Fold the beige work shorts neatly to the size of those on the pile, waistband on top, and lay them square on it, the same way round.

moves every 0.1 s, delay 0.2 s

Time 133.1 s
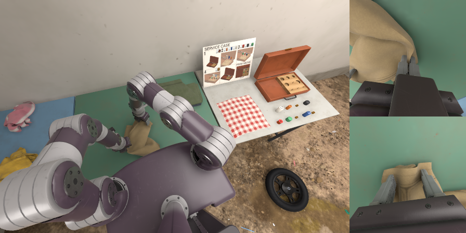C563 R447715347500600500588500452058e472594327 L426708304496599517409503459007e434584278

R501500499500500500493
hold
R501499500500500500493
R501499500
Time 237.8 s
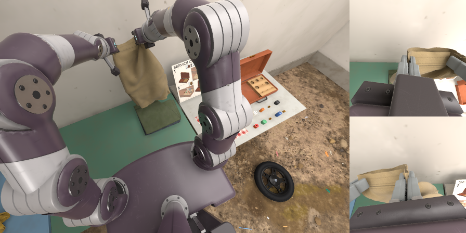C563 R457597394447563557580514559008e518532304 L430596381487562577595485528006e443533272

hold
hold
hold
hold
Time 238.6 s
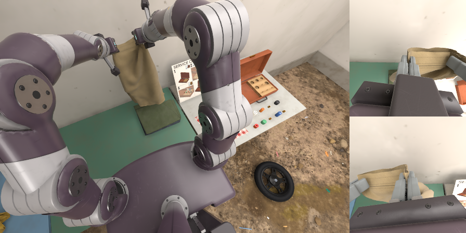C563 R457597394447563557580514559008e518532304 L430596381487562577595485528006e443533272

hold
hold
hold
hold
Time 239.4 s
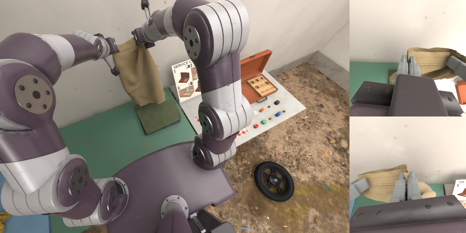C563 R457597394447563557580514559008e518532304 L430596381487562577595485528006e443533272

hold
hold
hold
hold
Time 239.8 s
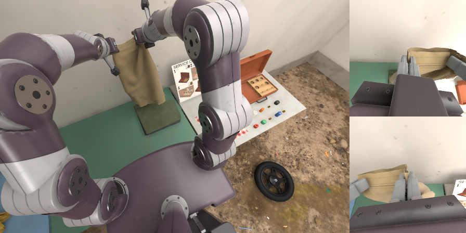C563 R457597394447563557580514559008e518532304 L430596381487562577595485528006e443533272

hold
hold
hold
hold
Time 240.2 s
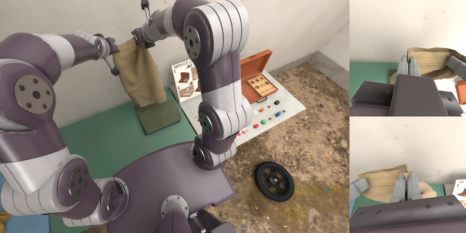C563 R457597394447563557580514559008e518532304 L430596381487562577595485528006e443533272

hold
hold
hold
hold
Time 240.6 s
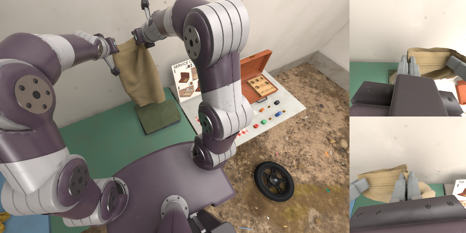C563 R457597394447563557580514559008e518532304 L430596381487562577595485528006e443533272

hold
hold
hold
hold
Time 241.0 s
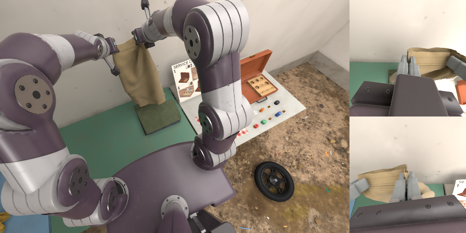C563 R457597394447563557580514559008e518532304 L430596381487562577595485528006e443533272

hold
hold
hold
hold
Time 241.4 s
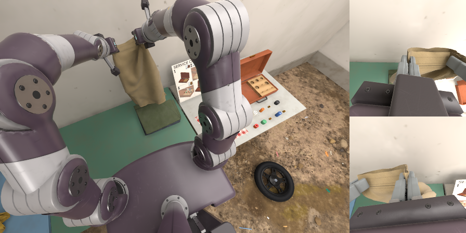C563 R457597394447563557580514559008e518532304 L430596381487562577595485528006e443533272

hold
hold
hold
hold
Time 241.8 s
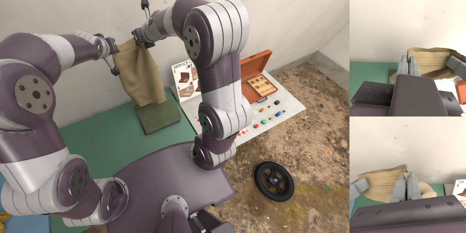C563 R457597394447563557580514559008e518532304 L430596381487562577595485528006e443533272

hold
hold
hold
hold
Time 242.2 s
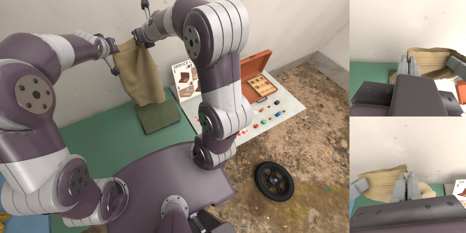C563 R457597394447563557580514559008e518532304 L430596381487562577595485528006e443533272

hold
hold
hold
hold
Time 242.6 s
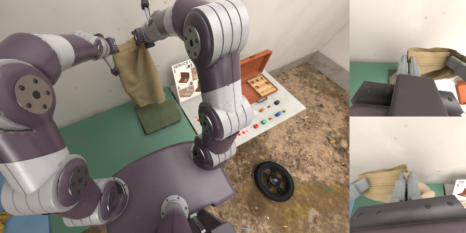C563 R457597394447563557580514559008e518532304 L430596381487562577595485528006e443533272

R501500502 L500500502
R501500506 L500501506
R501502508 L501501508
R501502509 L501502508
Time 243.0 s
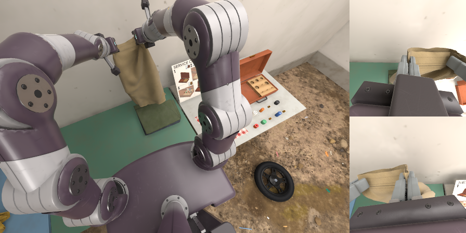C563 R457598396447563557580514559008e517533306 L430597382487562577595485528006e443534274

R501502509 L500503508
R501503508 L500504508
R501504508 L500504508
R500505508 L500505508
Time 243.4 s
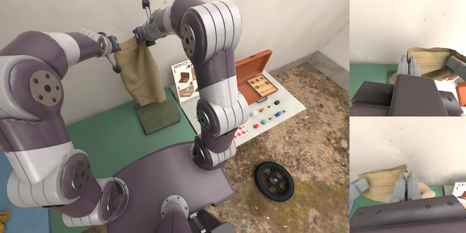C563 R457600401447563557580514559008e516535309 L431599387487562577595485528006e443536277

R500506509 L499506508
R500509508 L499508508
R500510508 L499510508
R500511508 L499512507
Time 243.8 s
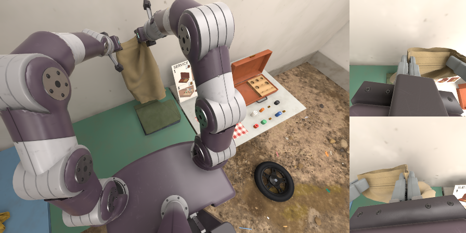C563 R457603405447563557579514559008e515538314 L430602391487563577595485528006e443539282

R500512504 L499512504
R501511500 L500511500
R502510494 L501510493
R503509489500500499500 L502509488
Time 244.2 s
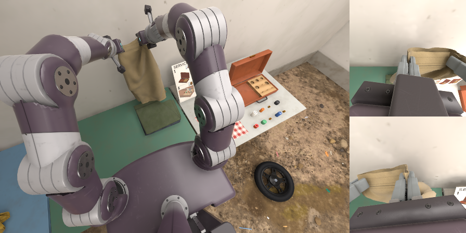C563 R457609407447563557579514559008e514541316 L430608394487563577595485528006e443542285

R504509485 L503509484
R504509484 L503509483
R504509484 L503508484
R504508484 L503507485
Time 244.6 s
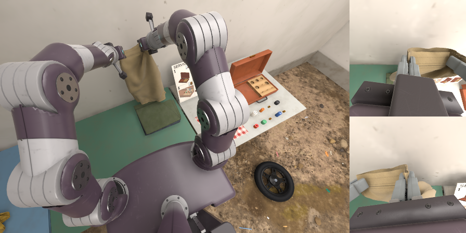C563 R458614402447563557580513559008e515542314 L431613388488562577595484528007e443544282

R503506485 L503506485
R503505485 L503506485
R503505485 L502505485
R503505485 L502505485
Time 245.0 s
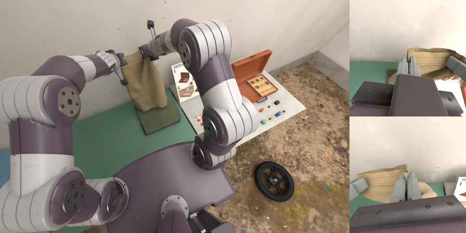C563 R459617396447563557580513559008e516543309 L433616382488562577595484528007e444547276

R503505486 L503505486
R503505487 L502505487
R502506488 L502506488
R502506490 L502505489
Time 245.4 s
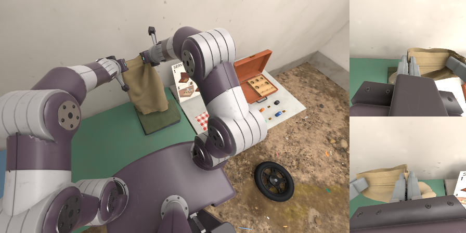C563 R460620390447563557580513559008e518545305 L434619377488562577595484528007e444549271

R502505490 L502505490
R502504491 L502505491
R502504492 L502504491
R502503492 L501503492
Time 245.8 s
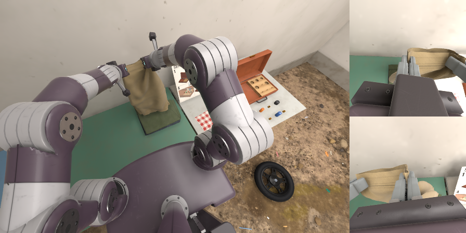C563 R461622387447563557580513559008e519547302 L435621373488562577595484528006e445552268

L500501495
R501500498
hold
hold
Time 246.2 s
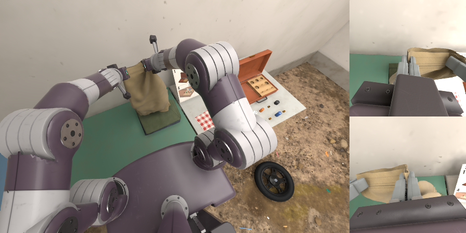C563 R461623385447563557580513559008e519548301 L435622372488562577595484528006e445553266

hold
hold
hold
hold
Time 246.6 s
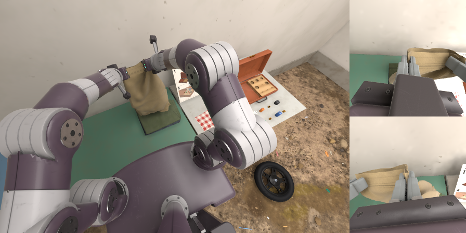C563 R461623385447563557580513559008e519548301 L435622372488563577595484528006e445553266

hold
L500499499
hold
hold
hold
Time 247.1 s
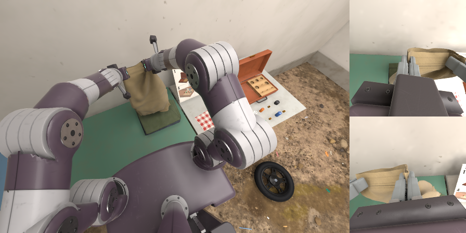C563 R461623385447563557580513559008e519548301 L435622372488563577595484528006e445553266

hold
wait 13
R500495499 L500495498
R500491499 L500491499
R500488499 L500489499
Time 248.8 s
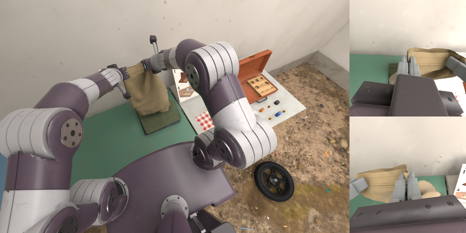C563 R461623385447563557580513559008e519547301 L435622372488563577595484528006e445552266

R500488500 L500488500
R500487501 L499488500
R500487502 L499488501
R499487502 L499488502
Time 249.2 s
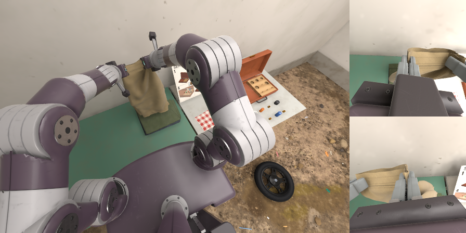C563 R461619386447563557580513559008e519543301 L435617372488563577595484528006e445548266

R499486503 L498487503
R499486504 L498487503
R499487504 L498487504
R498487505 L498487505
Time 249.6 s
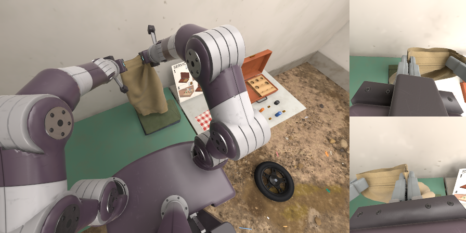C563 R460613388447563557580513559008e519539302 L434611374488563577595484528006e445543268

R498488506501500500500 L498488506501500500500
R498488508 L497488508
R497487510501500501500 L496488510501500501500
R496488512502500501500 L495489512502500501500
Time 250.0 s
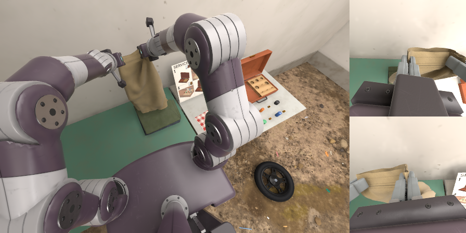C563 R460608391447563557579513559008e518536304 L433607377488562577595484528006e444539271

R496488514 L495489513
R496490514502501501500 L495491514501499501500
R495493514 L495494514501500501500
R495496514 L494496514502500501500
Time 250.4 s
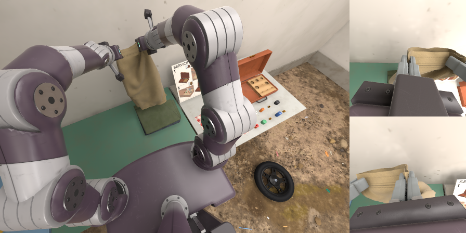C563 R457604398446561559579513559008e517536308 L431602384487561578595485528006e444538275

R495498515502500500500 L493499515
R494500516502500501500 L493501515502500501500
R493501516502500501500 L493501515
R494501514 L494502514
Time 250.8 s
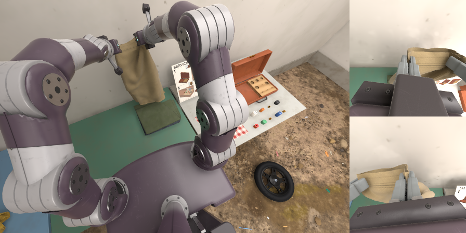C563 R455603404446560559579512560008e514539314 L428602390486559579595485528006e442541281

R495502512 L494502513501500501500
R495503510502500501500 L494503510502500501500
R496504507 L495505506
R497507505 L497507504
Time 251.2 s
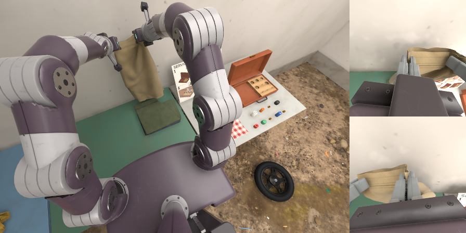C563 R452605411445558560579512560008e512542318 L426604397486558580595486527006e441544286

R498511503 L498510504
R499512502 L498513502
R500513501 L499513501
R500512499 L499511499
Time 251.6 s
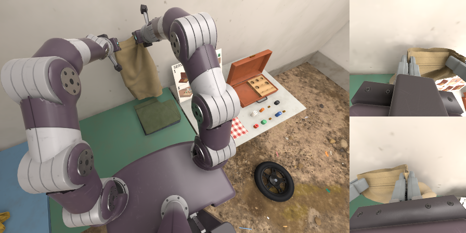C563 R450610413445557561579512560008e510546322 L424608400486557581595486527006e440548290

R501510498 L500510498
R501508497 L500509497
R501508496 L501509496
R501508496 L501508495
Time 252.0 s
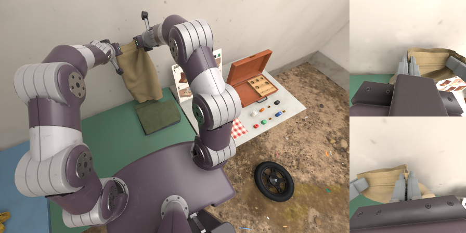C563 R450615414445557561579512560008e510550322 L424614400486557581595486527006e440552290

R501506497 L501507496
R501503497 L500503497
hold
hold
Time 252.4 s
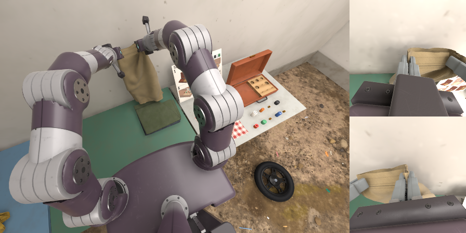C563 R450619413445557561579512560008e510552322 L424618399486557581595486527006e440555290

hold
hold
hold
hold
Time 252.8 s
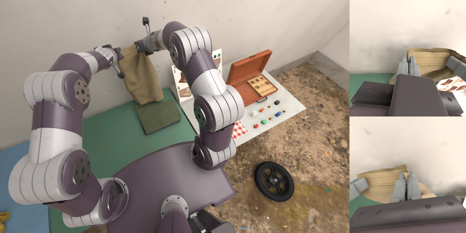C563 R450619413445557561579512560008e510552322 L424618399486557581595486527006e440555289

hold
hold
hold
hold
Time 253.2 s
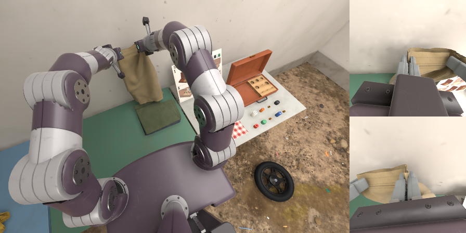C563 R450619413445557561579512560008e510552322 L424618399486557581595486527006e440555289

hold
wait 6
R502502495 L501502495
R503505491 L503505491
R503506489 L504506488
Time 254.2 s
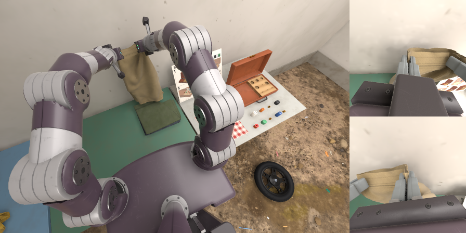C563 R451620412445557561579512560008e510553321 L424618399486557581595486527006e440556289

R504507487 L504507487
R505509486 L504509486
R505510485 L504510485
R505511484499500499500 L504510484
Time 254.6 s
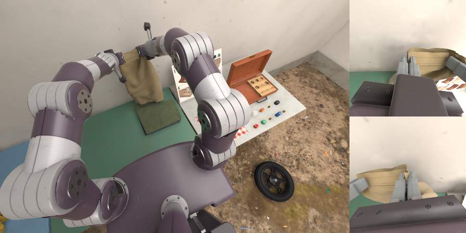C563 R452623408445557561579512560008e512555318 L426622394486557581595486527006e441560284

R505511483 L505511483
R505511482 L505510482
R505510482499500500500 L505510482499500500500
R506510482 L505510482
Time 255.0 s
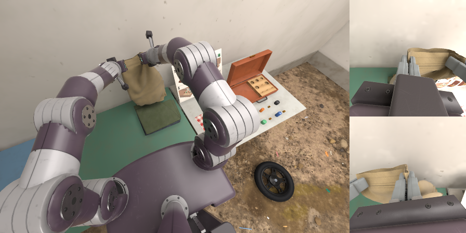C563 R455629400445558561579512560008e514558313 L428627386486557581595486527006e443565277

R506510483499500499500 L505510483499500499500
R505510484 L506510484
R505509485499500499500 L505509485499500500500e502503491
R505508486 L504508485e502499494
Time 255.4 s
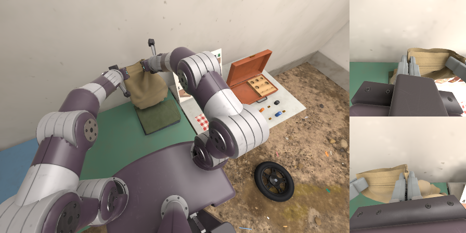C563 R457634393446559560579512560008e516560308 L431632380486558580595485527006e444568271

R505508487 L504507487499500500500e502497495
R504507488499500499500 L504507488e501497497
R503505490 L503505491e501496498
R502503494 L502502494e501498500
